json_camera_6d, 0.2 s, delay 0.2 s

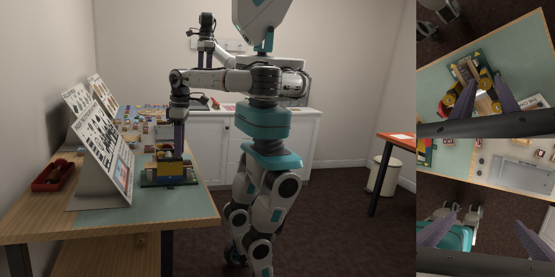R -20 -307 1366, -5 95 31, -29 -31 91, 128. L -104 47 995, -5 95 31, -8 30 -95, 40. Base. Camera 1327, 5 -95 -31
{"right": {"position": [-0.020, -0.307, 1.366], "rotation": [-0.956, 0.041, -0.291, -0.289, -0.309, 0.906], "gripper": 0.128}, "left": {"position": [-0.104, 0.047, 0.995], "rotation": [0.995, 0.073, -0.064, -0.083, 0.303, -0.949], "gripper": 0.040}, "base": [0.000, 0.000, 0.000]}

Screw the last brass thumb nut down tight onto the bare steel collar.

{"right": {"position": [-0.020, -0.307, 1.366], "rotation": [-0.956, 0.041, -0.291, -0.289, -0.309, 0.906], "gripper": 0.128}, "left": {"position": [-0.104, 0.046, 0.995], "rotation": [0.644, -0.203, 0.738, 0.764, 0.230, -0.603], "gripper": 0.040}, "base": [0.000, 0.000, 0.000]}
